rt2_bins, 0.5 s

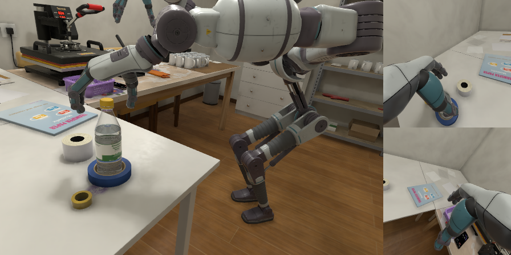R 810 66 381, 0 0 -100, 100 0 0, 119, tips 21 -14 152, 30 130 154, 6 130 155. L 877 580 200, 15 -36 -92, -97 -25 -6, 100, tips 22 2 153, 30 -118 155, 6 -119 154. Camera 806 1179 410, -23 -88 -41, -97 20 10

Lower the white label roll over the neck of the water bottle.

0 128 128 127 128 128 128 0 128 128 128 128 128 128 128 128 128 180 80 75 180 149 120 40 128 129 128 128 128 128 128 128 128
